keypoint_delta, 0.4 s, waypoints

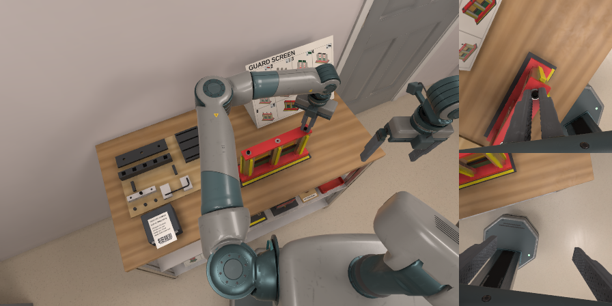R 436 706 352, 0 100 0, 100 0 -1, 128. L 265 876 563, 0 100 0, 88 0 -48, 12. Base. Camera 1084, -3 89 46, 100 3 0

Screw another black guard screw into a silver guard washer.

R500500500500500500500500500 L500501500474500495527500505 B500500500
